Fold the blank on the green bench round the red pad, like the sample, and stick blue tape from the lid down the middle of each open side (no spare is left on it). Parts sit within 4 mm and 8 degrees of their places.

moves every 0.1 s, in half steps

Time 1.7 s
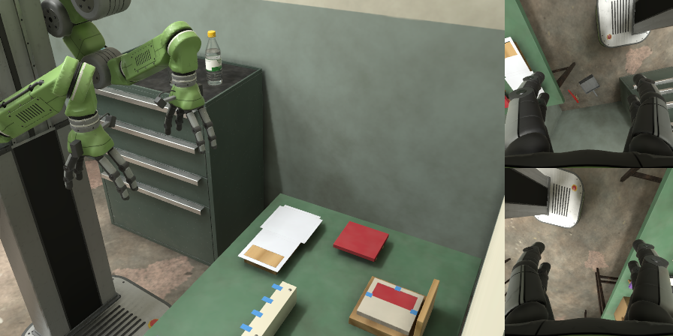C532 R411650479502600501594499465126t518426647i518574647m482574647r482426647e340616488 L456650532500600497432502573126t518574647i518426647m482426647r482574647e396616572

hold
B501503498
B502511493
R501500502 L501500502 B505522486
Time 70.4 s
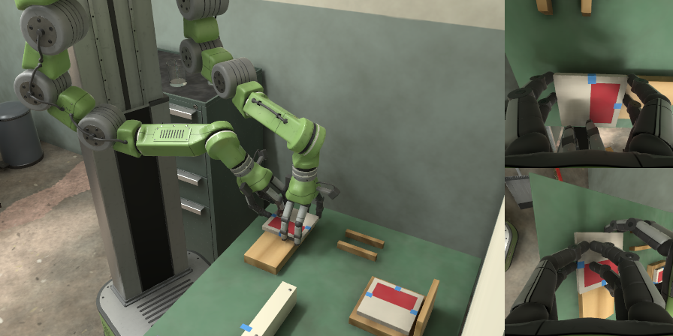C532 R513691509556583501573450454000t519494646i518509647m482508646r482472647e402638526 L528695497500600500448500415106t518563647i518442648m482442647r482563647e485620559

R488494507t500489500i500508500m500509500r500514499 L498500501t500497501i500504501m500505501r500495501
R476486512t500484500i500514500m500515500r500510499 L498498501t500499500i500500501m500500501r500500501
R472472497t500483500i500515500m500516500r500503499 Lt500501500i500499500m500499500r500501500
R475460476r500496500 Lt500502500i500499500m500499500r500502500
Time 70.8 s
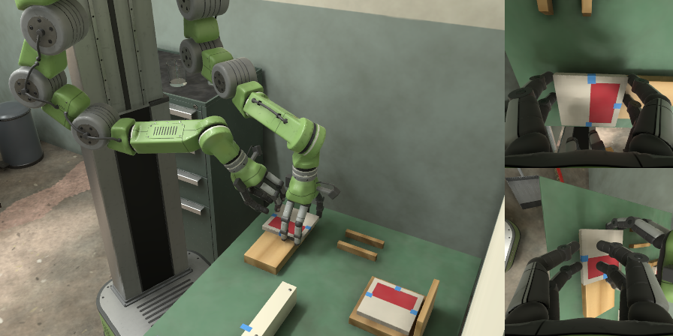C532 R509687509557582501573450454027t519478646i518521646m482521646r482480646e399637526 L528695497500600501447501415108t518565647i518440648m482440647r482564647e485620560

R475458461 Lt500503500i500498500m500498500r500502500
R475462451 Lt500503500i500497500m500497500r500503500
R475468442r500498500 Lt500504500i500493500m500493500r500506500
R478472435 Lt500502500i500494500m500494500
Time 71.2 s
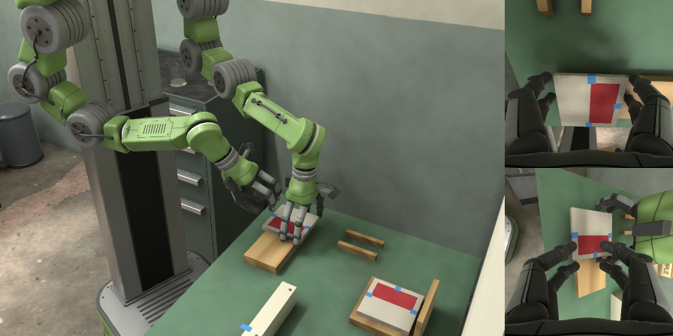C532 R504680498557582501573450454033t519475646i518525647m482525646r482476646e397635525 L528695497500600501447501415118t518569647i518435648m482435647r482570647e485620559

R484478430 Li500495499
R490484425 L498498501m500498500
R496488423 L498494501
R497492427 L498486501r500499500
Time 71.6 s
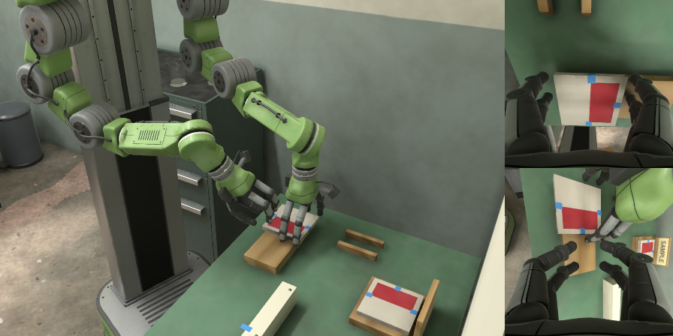C532 R502677482557582501573450454033t519475646i518525647m482525646r482475646e400634521 L528695497500600501447501415121t518569647i518432647m482432647r482571647e485620560

R499494454 L498474501r500498500
L501464504500502500500r500498500
L507456515500512500500e500492510
Re500500500 L513452528500524500500e500504516
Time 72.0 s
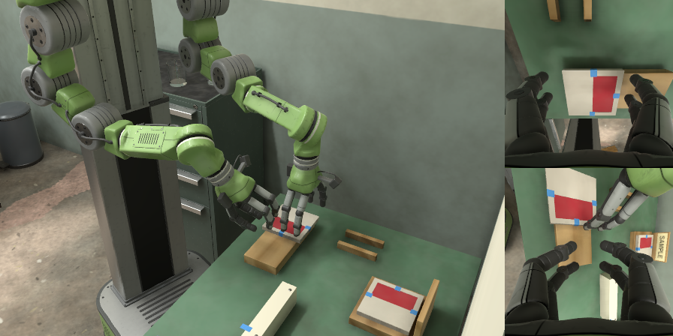C532 R502676478556583501573450454033t519475646i518525647m482525646r482475646e402633519 L529687498501600500442501418122t518569647i518432647m482431647r482569647e485618561

R498498501e502496499 L518452534500530500500e501508517
L521452535501532502500
L520452533501532502500
L518456532500530500500
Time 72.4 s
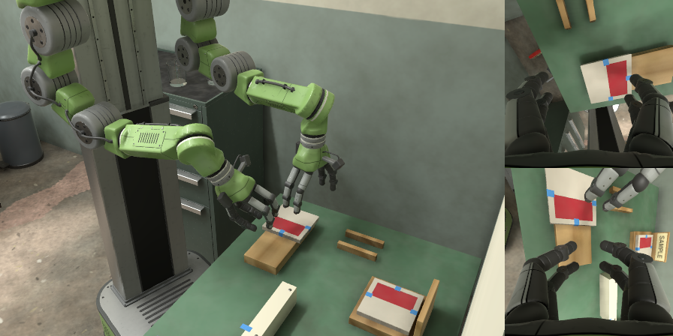C532 R502676478556583501573450454033t519475646i518525647m482525646r482475646e402633519 L534677505500600500425500434122t518569647i518432647m482431647r482569647e485618565

L511472519500518500500
hold
L498498501
hold
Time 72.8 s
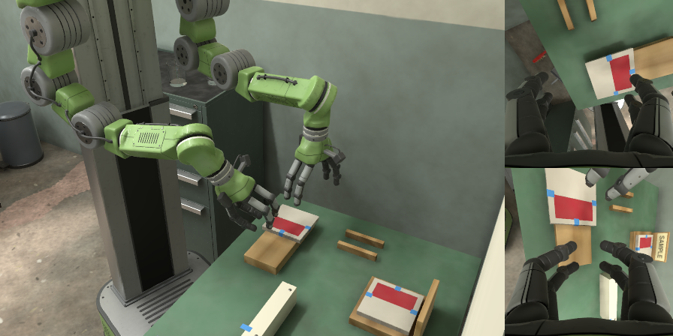C532 R502676478556583501573450454033t519475646i518525647m482525646r482475646e402633519 L535675507500600500421500438122t518569647i518432647m482431647r482569647e485616566

hold
hold
hold
hold
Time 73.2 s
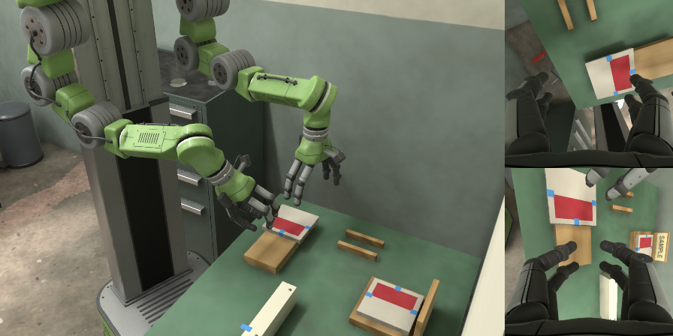C532 R502676478556583501573450454033t519475646i518525647m482525646r482475646e402633519 L535675507500600500422500438122t518569647i518432647m482431647r482569647e485616566

hold
hold
hold
hold
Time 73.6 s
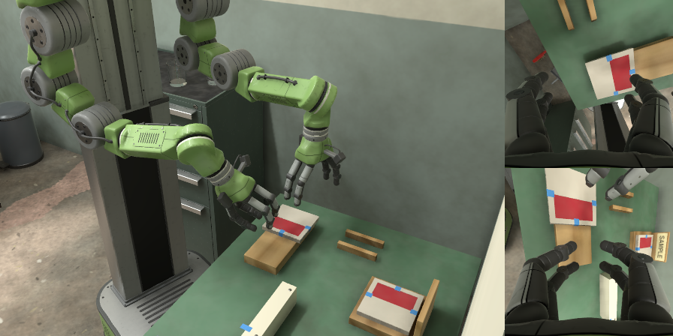C532 R502676478556583501573450454033t519475646i518525647m482525646r482475646e402633519 L535675507500600500422500438122t518569647i518432647m482431647r482569647e485616566

done
